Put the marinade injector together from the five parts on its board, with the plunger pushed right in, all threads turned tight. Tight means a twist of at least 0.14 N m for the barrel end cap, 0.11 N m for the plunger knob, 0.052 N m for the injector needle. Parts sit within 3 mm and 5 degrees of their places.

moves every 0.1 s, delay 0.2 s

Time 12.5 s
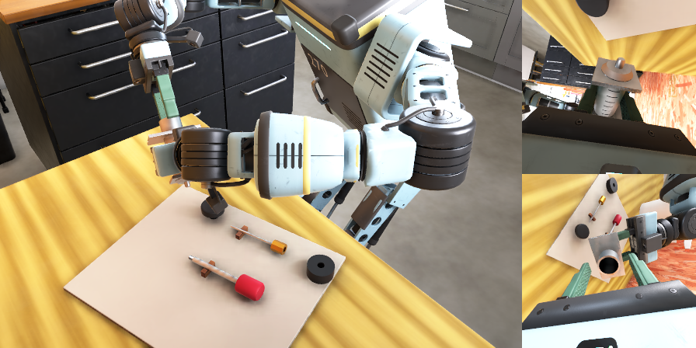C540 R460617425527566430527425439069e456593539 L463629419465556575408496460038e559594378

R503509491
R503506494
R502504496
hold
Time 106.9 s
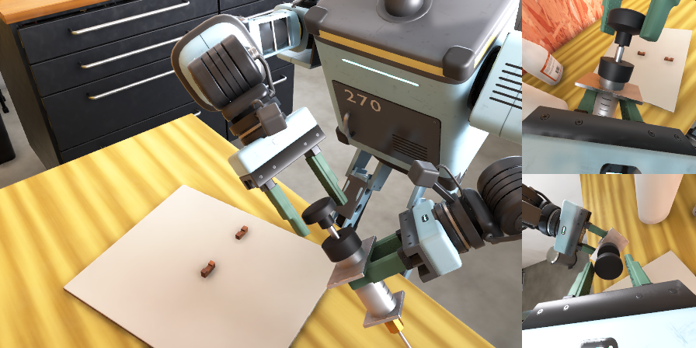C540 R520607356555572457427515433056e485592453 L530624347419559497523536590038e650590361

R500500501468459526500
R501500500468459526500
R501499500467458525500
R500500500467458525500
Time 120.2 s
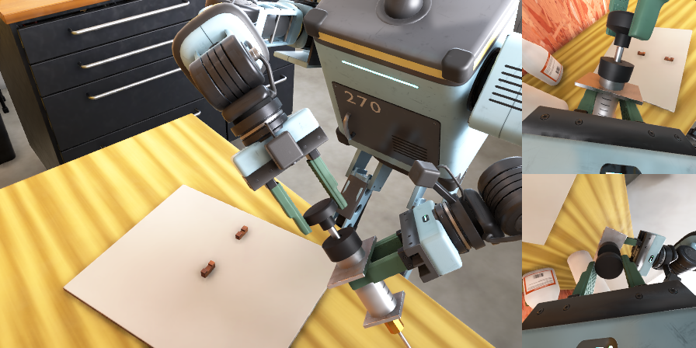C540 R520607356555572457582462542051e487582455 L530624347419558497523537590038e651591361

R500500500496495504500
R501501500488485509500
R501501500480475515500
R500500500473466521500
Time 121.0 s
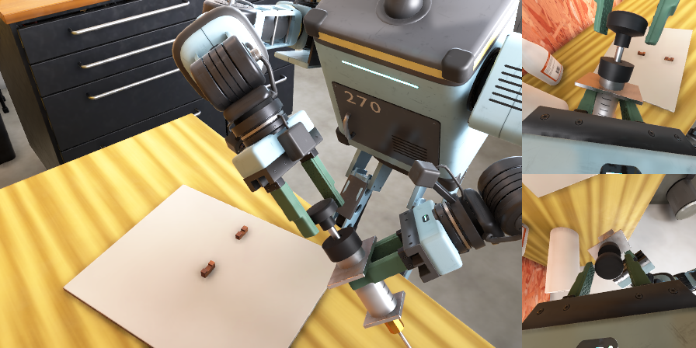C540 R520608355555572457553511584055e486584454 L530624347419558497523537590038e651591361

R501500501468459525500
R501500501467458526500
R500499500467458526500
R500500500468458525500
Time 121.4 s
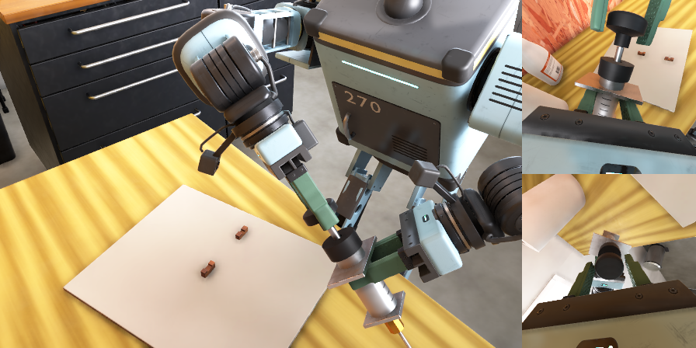C540 R520608355555572457483560578055e486587454 L530624347419558497523537590038e651591361

R500500500468458525500
R500500500468459525500
R500500501468459525500
R500500501468458525500
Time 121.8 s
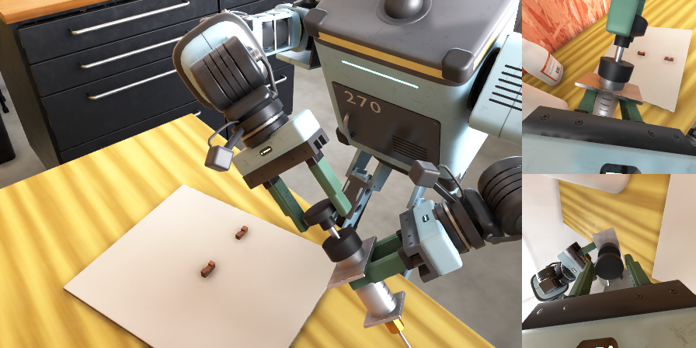C540 R520608355555572457425565513055e486590453 L530624347419558497523537590038e651591361

R500499500467458525500
R500500500467458525500
R500500500468458525500
R500500500468459525500
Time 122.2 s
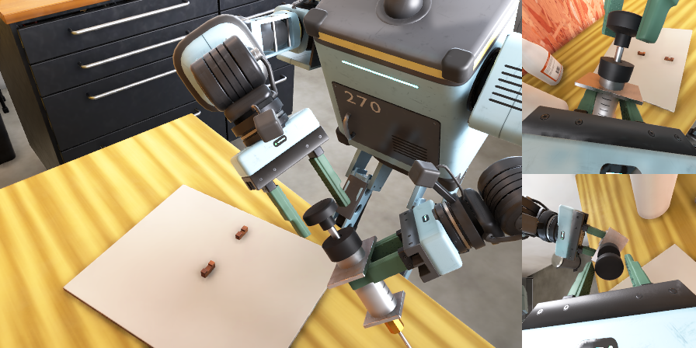C540 R520608355555572457424522439055e486592452 L530624347419558497523537590038e651591361

R500500500468459525500
R500499500468458525500
R500500500468458526500
R500500501467458526500
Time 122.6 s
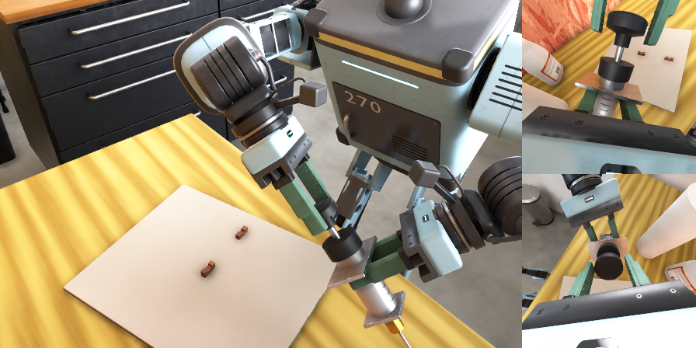C540 R520608355555572457478463410055e486594452 L530624347419558497523537590038e651591361

R500500501467458525500
R500500500468458525500
R501500500475467520500
R501500500486482511500
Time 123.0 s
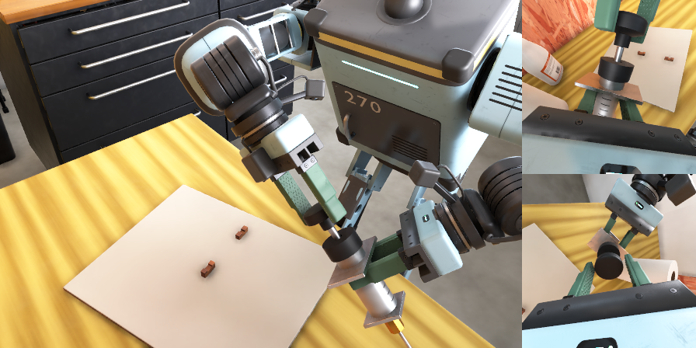C540 R520608356555572457550431447055e486595451 L530624347419558497523537590038e651591361

R500500500494493505500
hold
hold
R500499501500500500485
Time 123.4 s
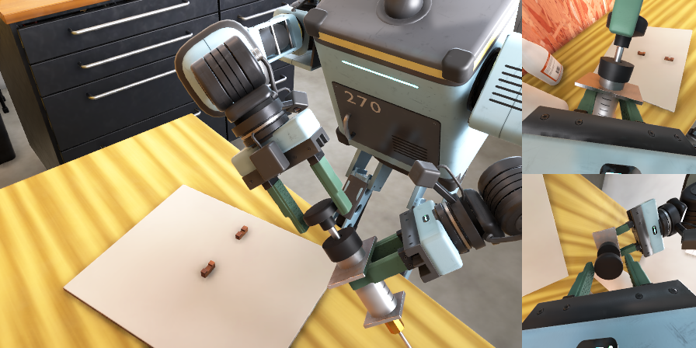C540 R520608355554572457575435485055e487596451 L530624347419558497523537590038e651591361

hold
R500500500
hold
R500500500502502499500
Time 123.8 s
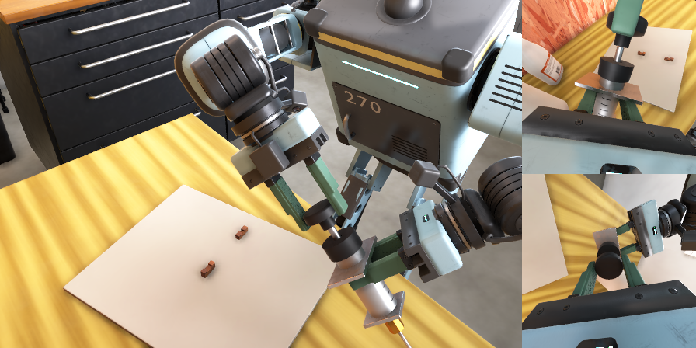C540 R520608356554572457575435486045e486596451 L530624347419558497523537590038e651591361

R501500500508510494495
R501501500515519488500
R501501500522529482500
R501501500527536478500e498495501
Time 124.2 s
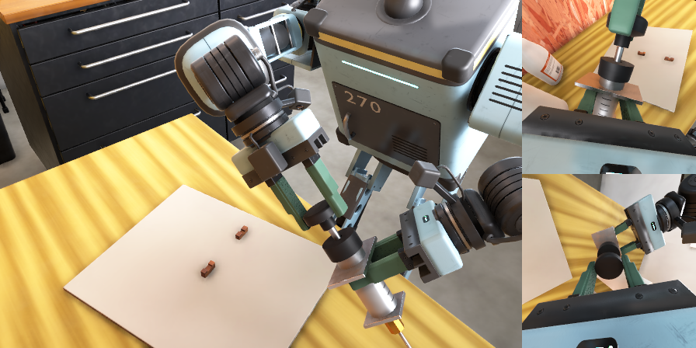C540 R520608355554572457568432473044e487595451 L530624347419558497523537590038e651591361

R502501499530538477500
R502501499530538476500
R502503499530539476500
R502501500530539476500
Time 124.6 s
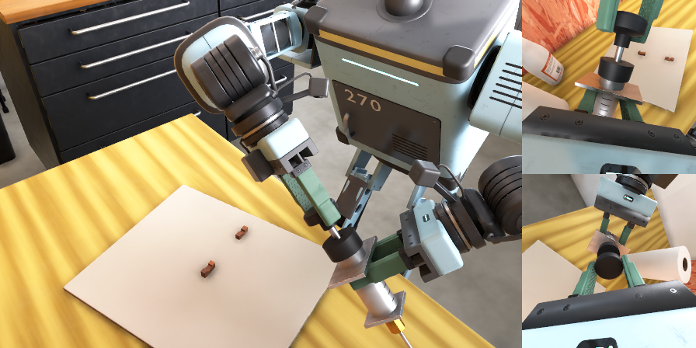C540 R520608355554572457517441421044e487593451 L530624347419559497523536590038e651590361

R502501500530539476500
R502501500529538477500
R502501499526533480500
R501501499522529482500
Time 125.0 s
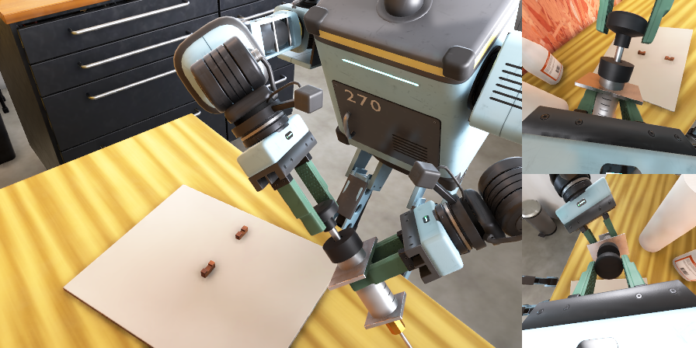C540 R520608355554572457451486414044e486592452 L530624347419559497523536590038e651591361

R501501499521528483500
R501501500520526484500
R501501500515520488500
R501501500510513492500
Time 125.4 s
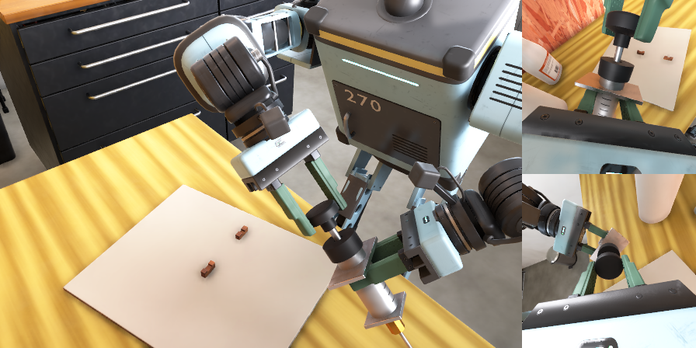C540 R520608355554572457421527445044e486591452 L530624347419559498524536590038e650591361

R501501499508510493500
R501502499508510493500
R501502500507510494500
R501501500508511493500
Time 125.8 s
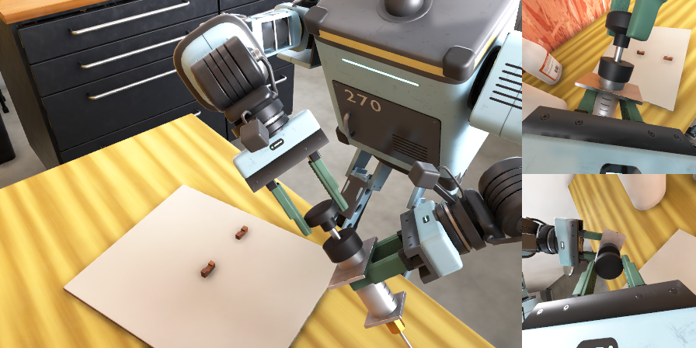C540 R520608355555572457416543467044e486591452 L530624347419559498524536590038e650591361

R501501499513517489500
R502501499518523486500
R502501499520526484500
R502501500521527483500
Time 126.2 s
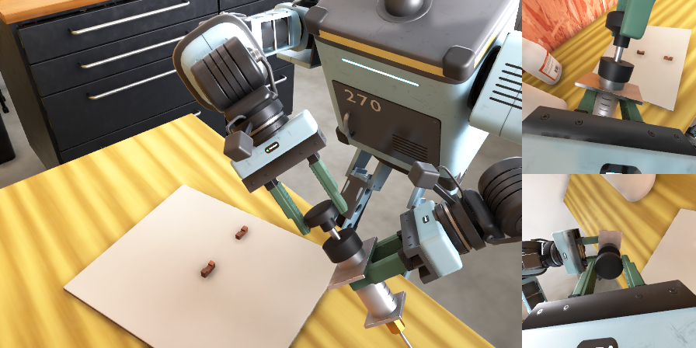C540 R520608355554572457418557492044e486590453 L530624347420559498524536590038e650591361

R501501500521527482500
R502501499521527483500
R502501499521527483500
R502501499521527483500
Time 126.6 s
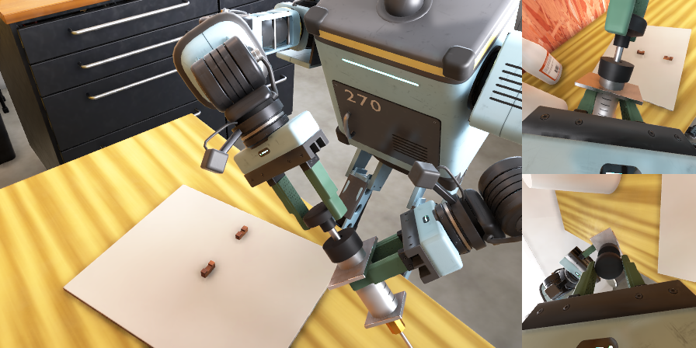C540 R520608355554572457441569541044e486589453 L530624347420559498524536590038e650591361

R502501499520527482500
R502501499520528483500
R502501499520528483500
R500500500496494503500 L501499500500500500500
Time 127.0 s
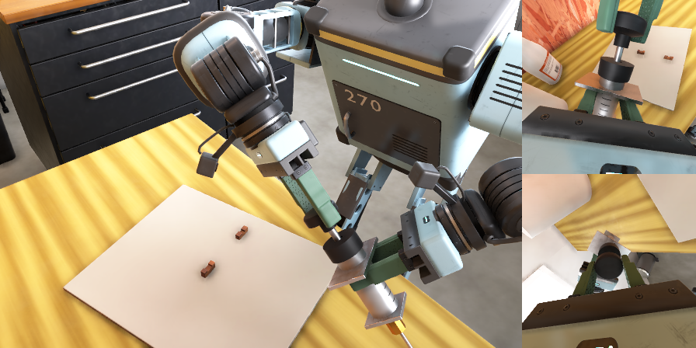C540 R520608355554572457481560578044e486588453 L530624347420559498524536590038e650591361

hold
hold
hold
L500499501
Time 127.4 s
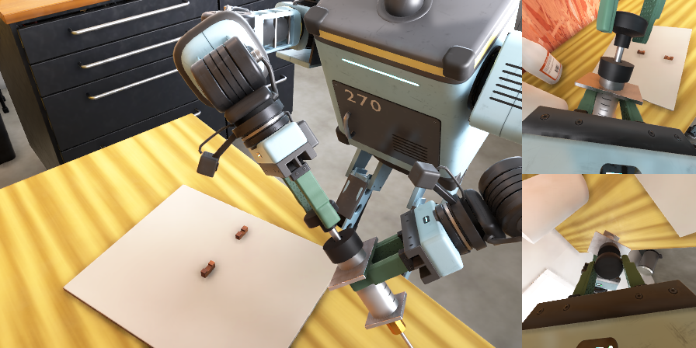C540 R520608355554572458481560578044e486588453 L530624347420560498524536590038e650590361

R500500501501501499500
R500501500505507496500
R501501500509513492500
R501500500511515491500
R501500500509513492500
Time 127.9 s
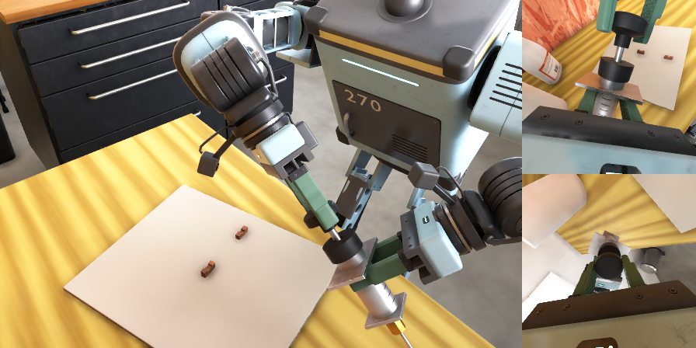C540 R520608355554572457489556582044e486588453 L530624347420560498524536590038e650590361

R501500499505507496500
hold
hold
R500500499500502499516
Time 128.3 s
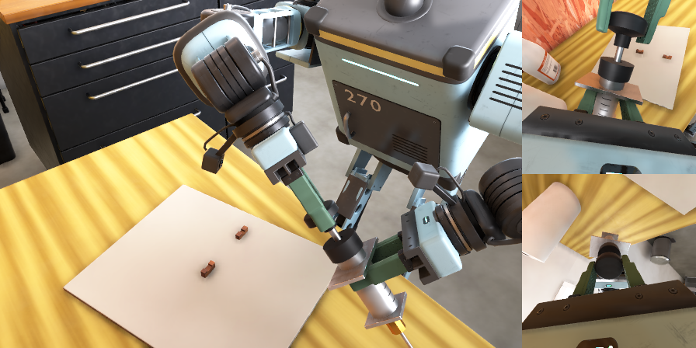C540 R520608355554572458505548588044e486587454 L530624347420560499525535590038e650591361

hold
hold
hold
hold
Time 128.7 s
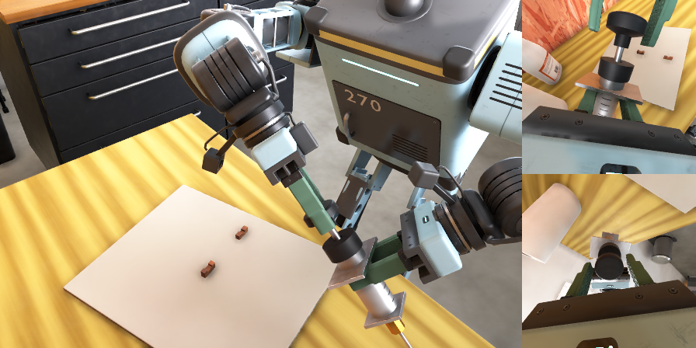C540 R520608355554572457507547588060e486587454 L530624347420559498524536590038e650591361

R499499502
R497496503
R493490506 L500499501499500500500
R489485509 L500499502498501499500
R487481512 L499501508495505496500
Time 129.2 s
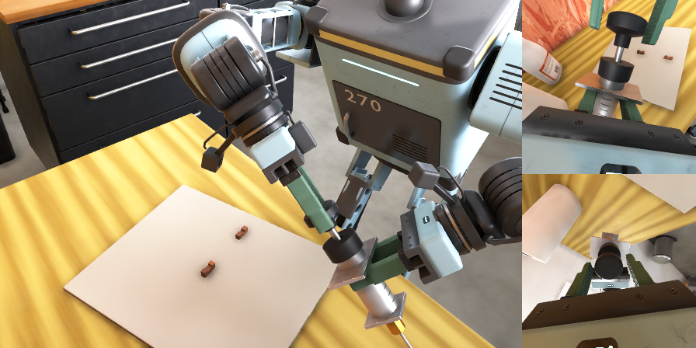C540 R520608356554572457507547588060e485587454 L530624347420560498524536590038e650591361

R487478514 L497503515490510492500
R487477515 L495505523484516489500
R489478515 L494508529480522485500
R490479515 L493512533479526483500
